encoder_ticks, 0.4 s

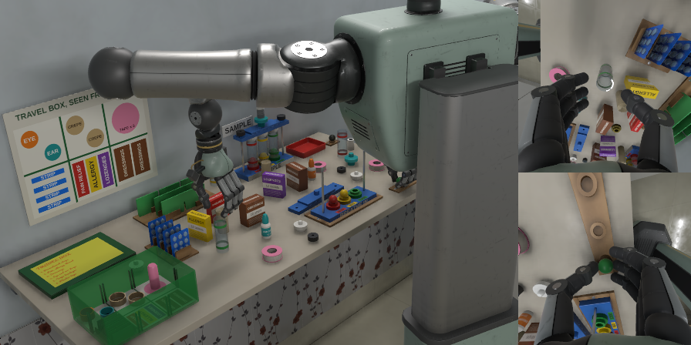R joints 90 43 -122 109 -58 -10 -38, 446 -231 934, 0 1 -100, -98 -20 0, 19, tips 0 -17 144, 23 16 145, 0 19 147, -23 16 145. L joints 105 68 -123 126 -72 -4 0, 380 333 1032, -3 -2 -100, 82 57 -4, 49, tips 0 34 145, 23 -32 147, 0 -33 147, -23 -32 147. Torso joints 897. Base. Camera -948 741 1759, 84 -33 -42, -39 -92 -6
3068,2534,655,3287,1383,1930,1610,19,0,-17,144,23,16,145,0,19,147,-23,16,145,3246,2827,650,3483,1234,2002,2046,49,0,34,145,23,-32,147,0,-33,147,-23,-32,147,897,0,0,2048

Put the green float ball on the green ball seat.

3077,2538,658,3302,1373,1932,1618,4,0,-10,141,23,13,145,0,10,144,-23,13,145,3246,2827,650,3484,1234,2002,2046,49,0,35,145,23,-32,147,0,-32,147,-23,-32,147,897,0,0,2048
